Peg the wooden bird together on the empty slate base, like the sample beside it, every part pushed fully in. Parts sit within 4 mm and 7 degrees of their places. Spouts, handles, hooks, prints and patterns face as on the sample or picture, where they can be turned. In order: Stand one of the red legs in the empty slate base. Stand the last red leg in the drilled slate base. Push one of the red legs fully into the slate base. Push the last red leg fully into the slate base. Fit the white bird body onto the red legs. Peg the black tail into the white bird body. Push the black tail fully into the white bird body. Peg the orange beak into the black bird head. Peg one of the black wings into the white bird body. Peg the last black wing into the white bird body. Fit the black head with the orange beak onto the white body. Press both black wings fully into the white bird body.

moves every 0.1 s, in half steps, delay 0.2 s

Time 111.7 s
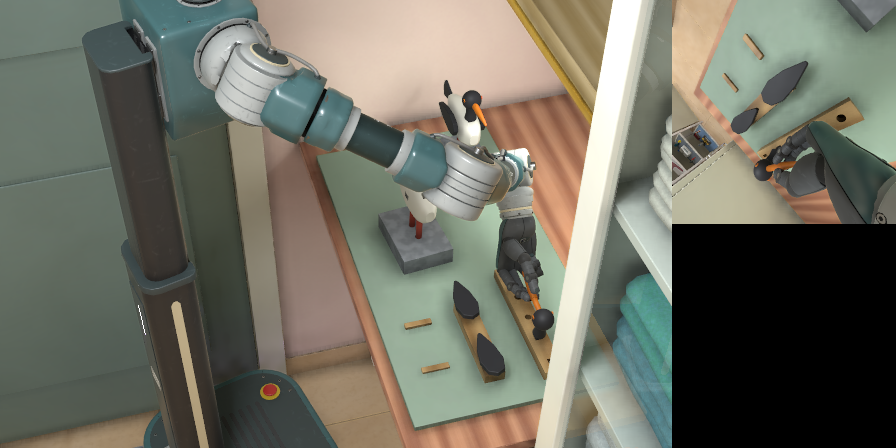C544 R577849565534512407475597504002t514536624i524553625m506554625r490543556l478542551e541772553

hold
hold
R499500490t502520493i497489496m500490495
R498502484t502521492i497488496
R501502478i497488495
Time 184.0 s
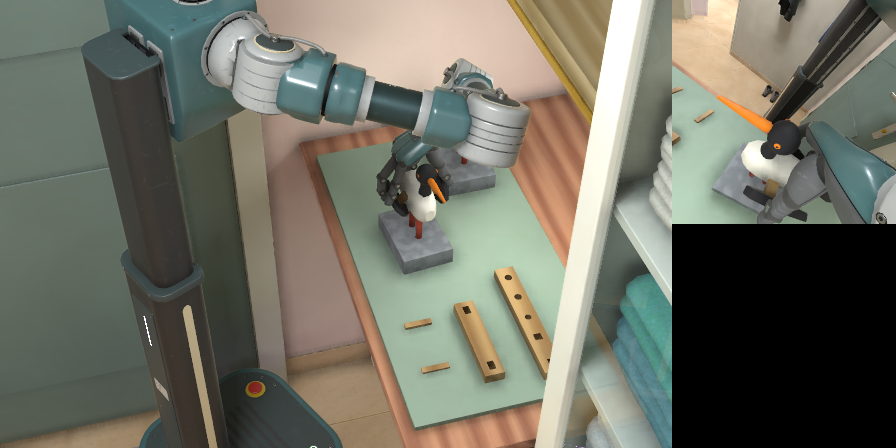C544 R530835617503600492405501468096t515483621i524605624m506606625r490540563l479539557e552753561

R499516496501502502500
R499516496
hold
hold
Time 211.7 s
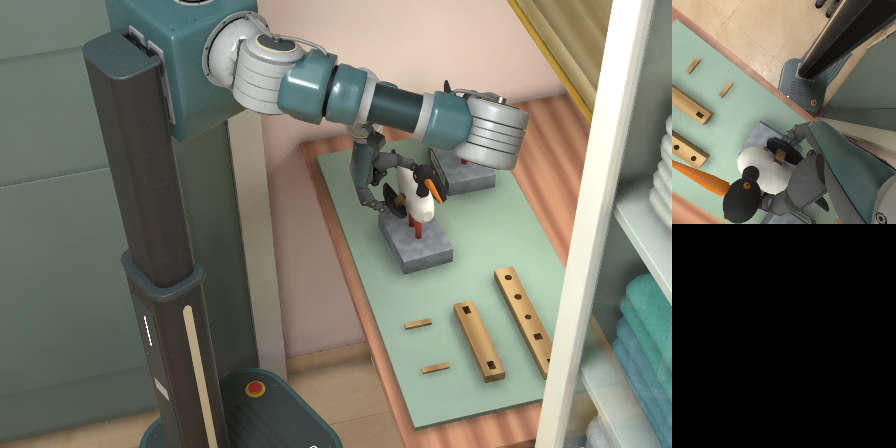C544 R523832615571569512434572477081t515499624i524595625m506595625r490540566l479539560e552756561

R501496504495500515500
hold
hold
hold
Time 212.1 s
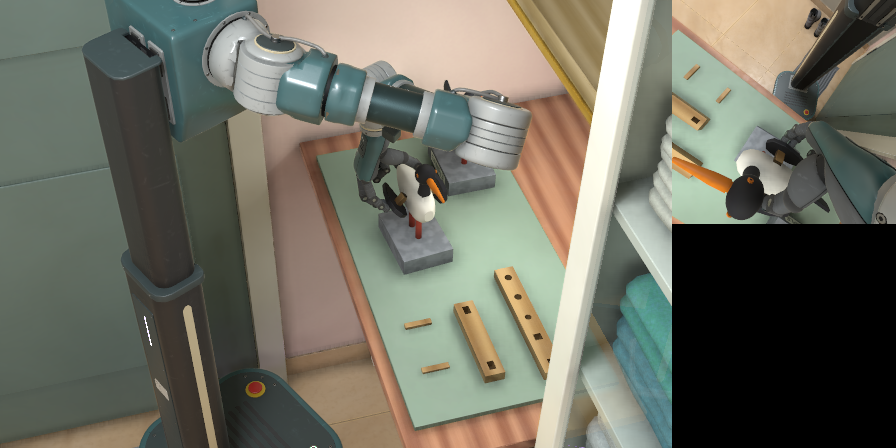C544 R523831615563577509427563475081t515499624i524595625m507595625r490540566l479539560e552753558

Rt500495500i499504500m500504500
Rm499505500
Ri500504500
hold
hold
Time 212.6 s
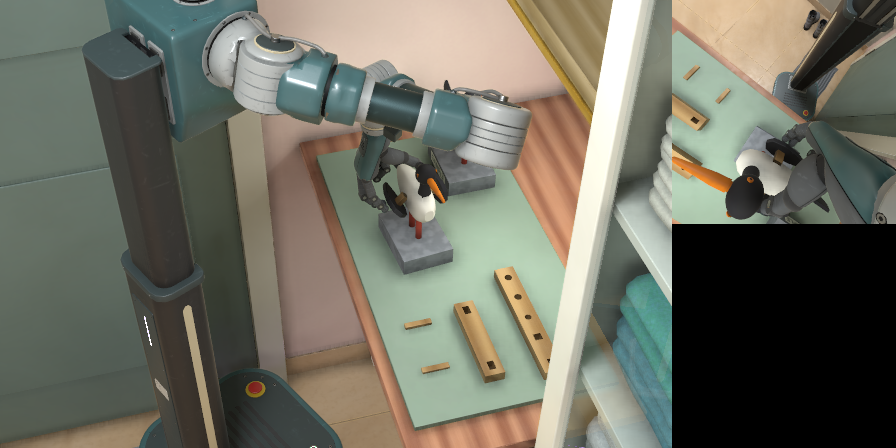C544 R523831615563577509427563475089t515495624i523599625m506599625r490540566l479539560e552752558

hold
R501502502497500510500e501490496
R506508504493500517500
R510512505491500522500
R510516505490500525500
R508512504493500522500
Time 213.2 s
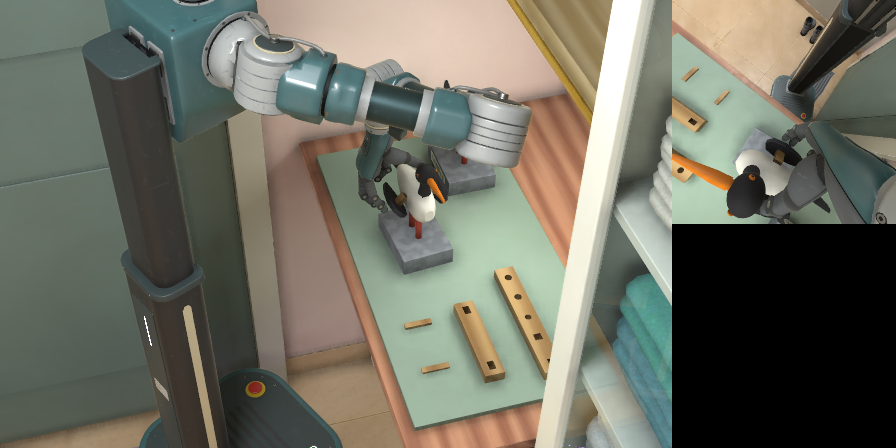C544 R524832615558581507423558473091t515494624i524600625m506600625r490540566l479539560e552751558

R503510503495500517500
R498508501497500510500
R498506501498500505500
hold
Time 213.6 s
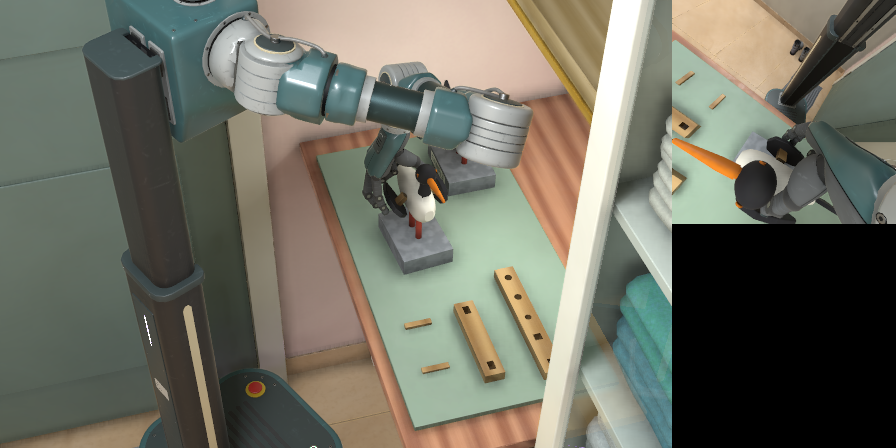C544 R525835616546589503415544471091t515494624i524600625m506600625r490540566l479539560e552751557

hold
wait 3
Rt500506500i500494500m500495500
hold
Rt500505500i500495500m500495500
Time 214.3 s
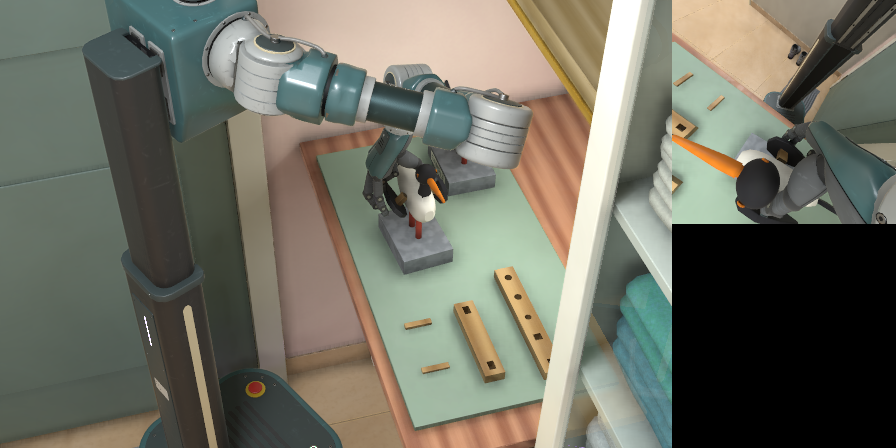C544 R526836616543590502414542470091t515494624i524600625m506600625r490540566l479539560e552751558

Rt500505500i500494500m500495500
Rt500501500i500494500m500495500
Rt500499500i500499500m500495500
Rm500495500
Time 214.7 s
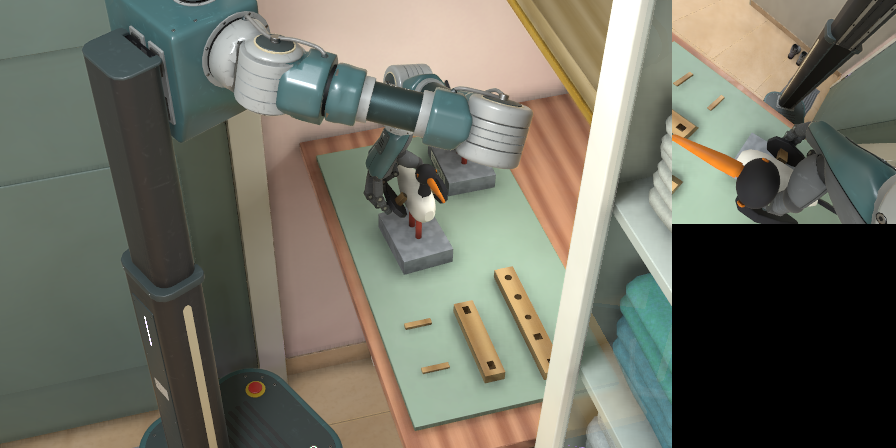C544 R526836616544590502414542470077t515500624i524592625m506593625r490540566l479539560e552751558

Rm500495500
Rt500501500m500499500
Rt500506501i500497501m500499500r500500499l500500499
Rt500510501i500494501m500496500r500500497l500500498
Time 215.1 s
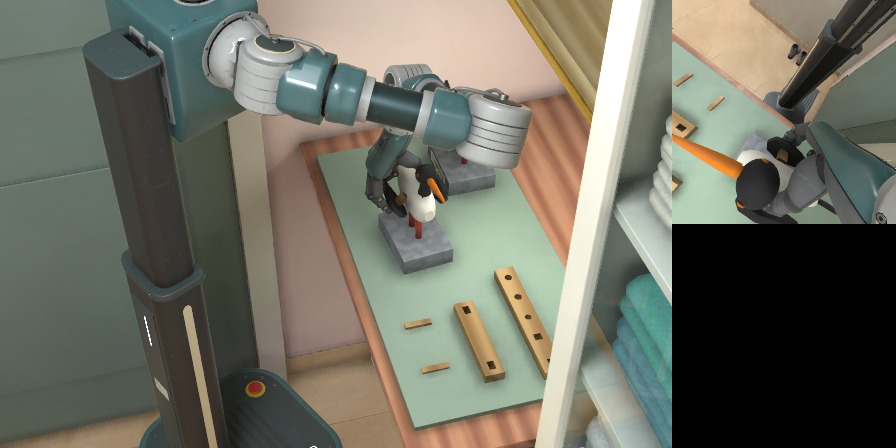C544 R525836616544590502414542470076t515499624i524591625m506588625r490540566l479539560e552751558

Rt500513501i500493500m500494499l500500497
Rr500500497l501500497
Rr500500497
Rr500500497l501501498
